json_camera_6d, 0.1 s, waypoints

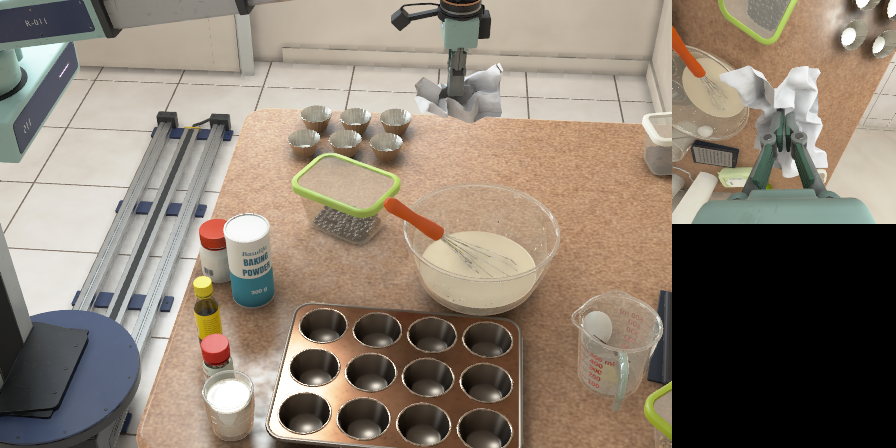R 195 -226 1581, 2 78 63, -1 -63 78, 2. Base. Camera 1988, -3 -78 -63
{"arm": {"position": [0.195, -0.226, 1.581], "rotation": [-1.000, 0.026, 0.005, -0.012, -0.631, 0.776], "gripper": 0.002}, "base": [0.000, 0.000, 0.000]}

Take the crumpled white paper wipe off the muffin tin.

{"arm": {"position": [0.225, -0.234, 1.650], "rotation": [-0.996, -0.038, 0.084, 0.089, -0.630, 0.771], "gripper": 0.000}, "base": [0.000, 0.000, 0.000]}
